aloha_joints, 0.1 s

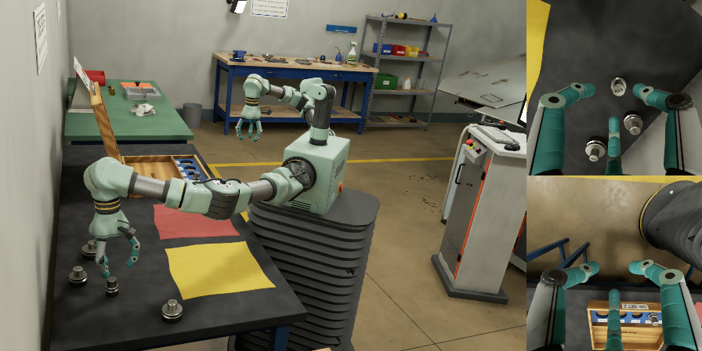R joints 119 60 -95 108 -118 131 77, 419 -331 152, 0 0 -100, -25 97 0, 50, tips 0 -33 147, 28 16 146, -29 17 147. L joints 129 78 -119 53 -144 135 23, 336 725 84, -10 2 -99, -20 98 4, 61, tips 0 39 147, 33 -19 147, -33 -19 146. Torso joints 246. Base. Camera -331 1560 761, 31 -88 -36, -92 -37 10
[2.259, 1.364, -2.085, 0.928, -2.506, 2.356, 0.407, 0.43, 0.000, 0.039, 0.147, 0.033, -0.019, 0.147, -0.033, -0.019, 0.146, 2.083, 1.050, -1.666, 1.887, -2.052, 2.295, 1.346, 0.35, 0.000, -0.033, 0.147, 0.028, 0.016, 0.146, -0.029, 0.017, 0.147, 0.246, 0.000, 0.000, 0.000]

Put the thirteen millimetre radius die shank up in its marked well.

[2.222, 1.353, -2.072, 0.873, -2.483, 2.309, 0.403, 0.43, 0.000, 0.039, 0.147, 0.034, -0.019, 0.147, -0.033, -0.020, 0.147, 2.083, 1.050, -1.666, 1.888, -2.052, 2.295, 1.346, 0.35, 0.000, -0.033, 0.147, 0.029, 0.017, 0.147, -0.029, 0.017, 0.147, 0.246, 0.000, 0.000, 0.000]
